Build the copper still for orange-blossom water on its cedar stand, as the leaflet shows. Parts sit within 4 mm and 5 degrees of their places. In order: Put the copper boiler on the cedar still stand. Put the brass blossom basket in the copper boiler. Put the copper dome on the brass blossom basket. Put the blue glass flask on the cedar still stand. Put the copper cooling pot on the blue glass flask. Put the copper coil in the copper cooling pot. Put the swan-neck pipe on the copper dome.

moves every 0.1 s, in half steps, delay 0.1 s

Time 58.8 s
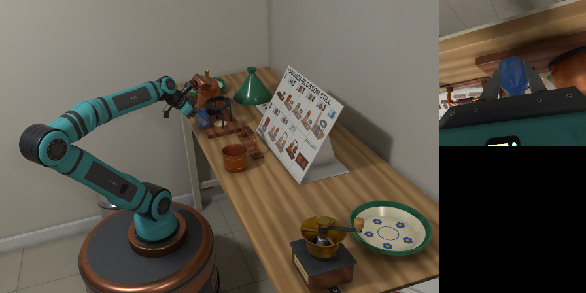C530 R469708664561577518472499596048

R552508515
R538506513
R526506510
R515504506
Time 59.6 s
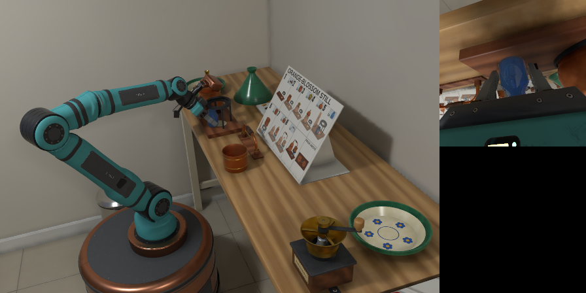C530 R478710666560577519472499596058

R498500501
R488500499501500498500
R474500495501500496500
R462500489500500492500
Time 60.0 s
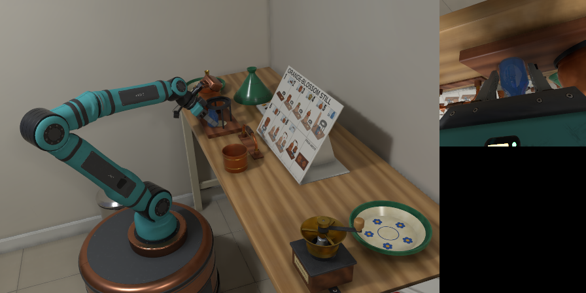C530 R476710666561577519472499596058

R456500486501500490500
R458500488501500490500
R465500490
hold
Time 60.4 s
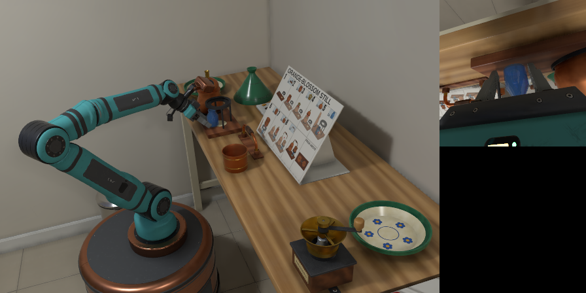C530 R470710663565573519473500596058

hold
R496500501
R498500501500500500470
hold
